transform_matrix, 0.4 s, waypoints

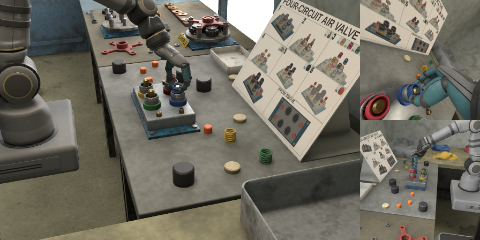R 459 -38 91, 0 0 -100, 56 -83 0, 23, tips 13 20 104, 21 55 105, 5 55 105. Base. Camera 201 -1030 562, 22 84 -49, 96 -27 -2
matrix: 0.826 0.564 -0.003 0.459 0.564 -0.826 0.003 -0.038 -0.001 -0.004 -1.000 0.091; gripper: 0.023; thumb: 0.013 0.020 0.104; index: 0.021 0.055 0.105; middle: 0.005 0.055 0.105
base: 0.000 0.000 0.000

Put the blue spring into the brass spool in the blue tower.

matrix: 0.814 0.580 -0.003 0.459 0.580 -0.814 0.002 -0.038 -0.001 -0.004 -1.000 0.091; gripper: 0.025; thumb: 0.013 0.019 0.104; index: 0.020 0.056 0.105; middle: 0.005 0.057 0.105
